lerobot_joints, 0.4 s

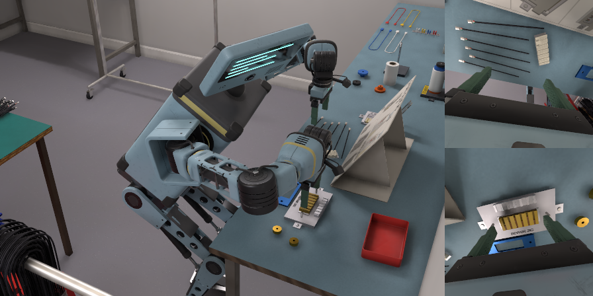R joints 138 34 -95 115 101 -88 87, 456 -118 58, -1 0 -100, -13 -99 0, 98. L joints 139 60 -78 129 -71 103 -115, 397 254 135, 2 0 -100, -12 -99 0, 110. Torso joints 257. Base. Camera 673 -1390 1091, -31 77 -56, 93 36 -2
{"right_j1.pos": 138.3, "right_j2.pos": 34.4, "right_j3.pos": -94.9, "right_j4.pos": 115.0, "right_j5.pos": 100.5, "right_j6.pos": -87.7, "right_j7.pos": 87.2, "right_grip.pos": 89, "left_j1.pos": 138.9, "left_j2.pos": 60.2, "left_j3.pos": -78.2, "left_j4.pos": 128.8, "left_j5.pos": -71.1, "left_j6.pos": 103.1, "left_j7.pos": -115.4, "left_grip.pos": 100, "t1.pos": 257.4, "forward.pos": 0.0, "left.pos": 0.0, "turn_left.pos": 0.0}

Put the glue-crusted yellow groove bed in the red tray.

{"right_j1.pos": 137.4, "right_j2.pos": 34.4, "right_j3.pos": -95.3, "right_j4.pos": 115.3, "right_j5.pos": 99.5, "right_j6.pos": -87.1, "right_j7.pos": 87.3, "right_grip.pos": 89, "left_j1.pos": 138.9, "left_j2.pos": 60.2, "left_j3.pos": -78.3, "left_j4.pos": 128.8, "left_j5.pos": -71.1, "left_j6.pos": 103.1, "left_j7.pos": -115.4, "left_grip.pos": 100, "t1.pos": 257.4, "forward.pos": -0.1, "left.pos": 0.1, "turn_left.pos": 0.0}
